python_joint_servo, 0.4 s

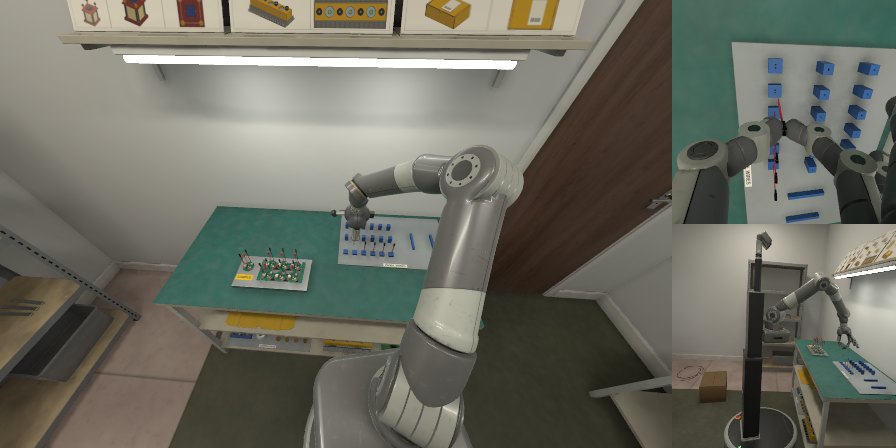R joints 35 45 46 101 -64 52 34, 660 -18 169, 17 -4 -99, 96 -20 17, 0, tips 0 -13 175, 30 102 173, 0 10 178, -30 102 173. Torso joints 826. Base. Head -7 46. Camera 20 147 896, 69 -9 -72, -12 -99 0
arm.servo_j([0.611, 0.792, 0.804, 1.771, -1.119, 0.905, 0.594])
arm.gripper.move(0.000)
arm.move_thumb(0.000, -0.013, 0.175)
arm.move_index(0.030, 0.102, 0.173)
arm.move_middle(0.000, 0.010, 0.178)
arm.move_ring(-0.030, 0.102, 0.173)
torso.move(0.826)
base.move(0.000, 0.000, 0.000)
head.move(-0.123, 0.799)

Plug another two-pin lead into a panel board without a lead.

arm.servo_j([0.567, 0.680, 0.874, 1.727, -1.024, 1.066, 0.519])
arm.move_thumb(0.000, -0.003, 0.171)
arm.move_index(0.030, 0.098, 0.175)
arm.move_middle(0.000, -0.006, 0.170)
arm.move_ring(-0.030, 0.094, 0.177)
